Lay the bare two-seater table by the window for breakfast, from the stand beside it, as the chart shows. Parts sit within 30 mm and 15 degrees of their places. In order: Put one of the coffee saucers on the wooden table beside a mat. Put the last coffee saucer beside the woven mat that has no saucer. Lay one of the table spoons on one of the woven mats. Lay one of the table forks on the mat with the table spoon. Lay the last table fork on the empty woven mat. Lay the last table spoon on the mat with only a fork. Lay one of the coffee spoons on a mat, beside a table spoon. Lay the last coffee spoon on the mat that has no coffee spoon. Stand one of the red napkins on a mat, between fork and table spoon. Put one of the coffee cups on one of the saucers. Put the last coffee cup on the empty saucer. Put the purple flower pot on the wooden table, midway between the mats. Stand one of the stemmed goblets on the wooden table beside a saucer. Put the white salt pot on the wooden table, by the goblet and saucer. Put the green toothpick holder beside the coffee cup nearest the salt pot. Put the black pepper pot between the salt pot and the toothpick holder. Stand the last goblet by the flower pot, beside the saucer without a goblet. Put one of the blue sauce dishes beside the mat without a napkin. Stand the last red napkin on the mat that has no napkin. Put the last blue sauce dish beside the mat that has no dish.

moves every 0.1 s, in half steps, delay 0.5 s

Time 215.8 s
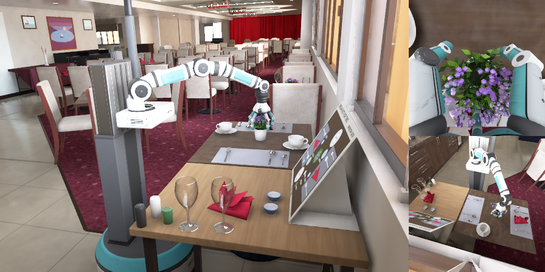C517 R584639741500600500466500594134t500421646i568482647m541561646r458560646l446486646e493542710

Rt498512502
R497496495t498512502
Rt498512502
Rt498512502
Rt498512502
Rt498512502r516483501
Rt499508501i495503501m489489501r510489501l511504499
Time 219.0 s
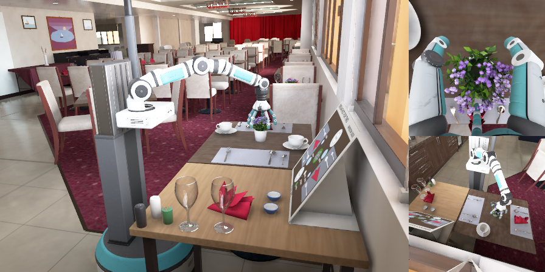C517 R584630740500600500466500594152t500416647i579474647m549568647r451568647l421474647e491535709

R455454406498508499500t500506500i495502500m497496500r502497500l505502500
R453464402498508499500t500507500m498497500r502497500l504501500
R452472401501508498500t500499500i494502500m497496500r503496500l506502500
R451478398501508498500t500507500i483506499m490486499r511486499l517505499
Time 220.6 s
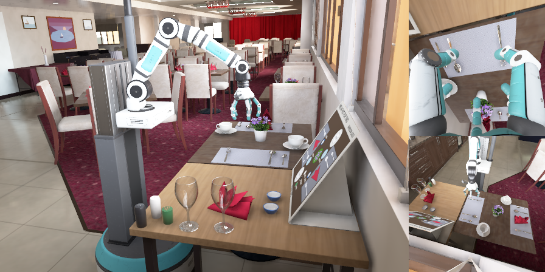C517 R549601666506600500486501599113t500435646i561480647m537552647r462552647l439480647e458489677

R451494398498508499500
R451494398498508499500
R451492398496508499500
R453492400496508499500
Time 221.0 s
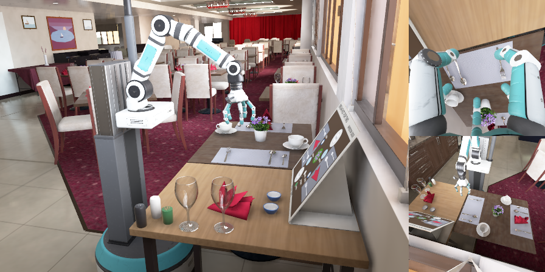C517 R539600644508600498492502600113t500435646i561480647m537552647r462552647l439480647e451486671

R453494400496508499500
R453494400496508499500
R451492398496510499500
R451492398497510500500
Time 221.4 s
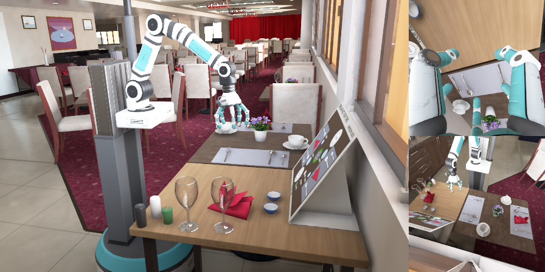C517 R529599622509600497498504600113t500435646i561480647m537552647r462552647l439480647e446484665

R452494401497508500500
R453494400494508501500
R453492400494508501500
R452494401496508499500
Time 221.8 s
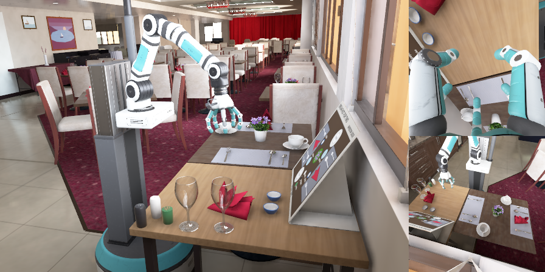C517 R518598597509599493505506600113t500435646i561480647m537552647r462552647l439480647e443485657

R452494401496508499500
R452494401497508500500
R453494400497508500500
R453496400494508501500
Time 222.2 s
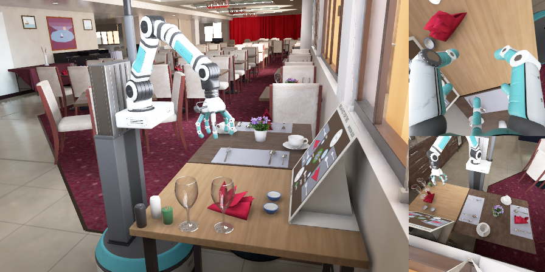C517 R508597574509599491511508599113t500435646i561480647m537552647r462552647l439480647e442488648

R453498400494508501500
R453500402496508499500
R454504401497508500500
R456510402497508500500
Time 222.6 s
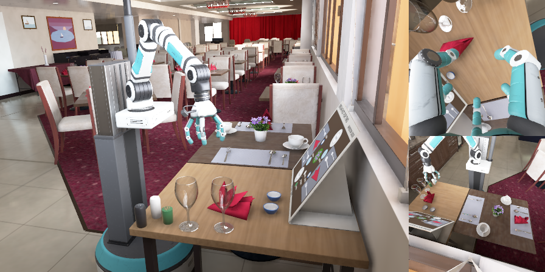C517 R497596552508599489517510598113t500435646i561480647m537552647r462552647l439480647e441493638

R459518407496506502500
R463524416
R474530440497502500500
R486532463
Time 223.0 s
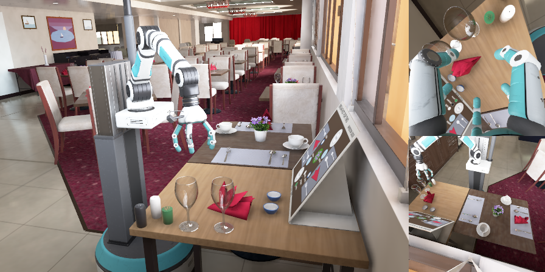C517 R489596533508599486522512597113t500435646i561480647m537552647r462552647l439480647e440499629

R494518485
hold
hold
hold
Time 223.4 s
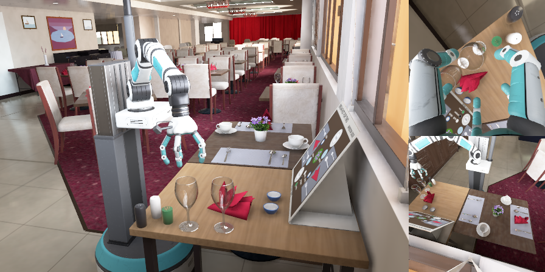C517 R480601513506599485526513596113t500435646i561480647m537552647r462552647l439480647e439512616

hold
hold
hold
R499498504
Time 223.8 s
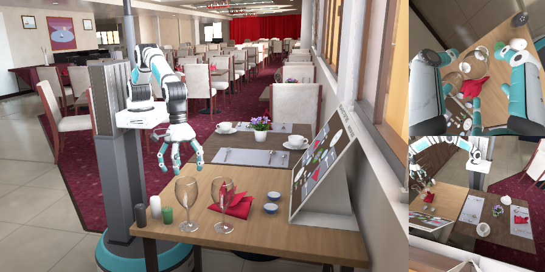C517 R479604510506599484526514596113t500435646i561480647m537552647r462552647l439480647e439517612

R501498506
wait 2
R500516500
R503538497
R502560494
R502570491498498499500
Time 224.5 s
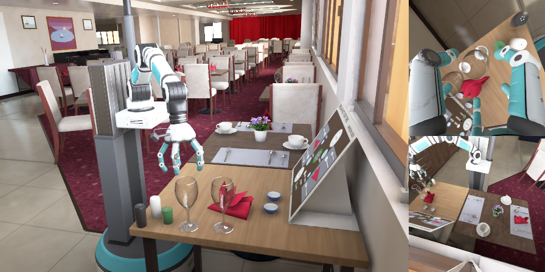C517 R479605510506599484526514596113t500435646i561480647m537552647r462552647l439480647e439517612

R502568491
R502558494
R501544496
R501530496
